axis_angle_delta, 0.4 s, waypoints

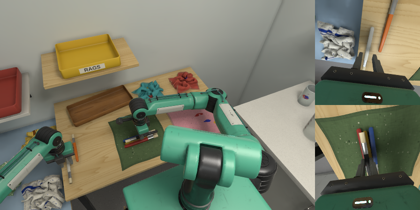R 497 1 46, 0 0 -100, 100 -1 0, 14. L 492 363 41, 0 0 -100, -1 -100 0, 30. Base. Camera -68 157 921, 61 -27 -74, -39 -92 1

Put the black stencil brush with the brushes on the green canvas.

right position: 0.1 0.1 -1.3; rotation: 0.99 -0.10 0.11 0.1; gripper: 0.0
left position: 0.0 0.0 -2.4; rotation: 0.61 -0.19 -0.77 0.7
base: 0.0 0.0 0.0
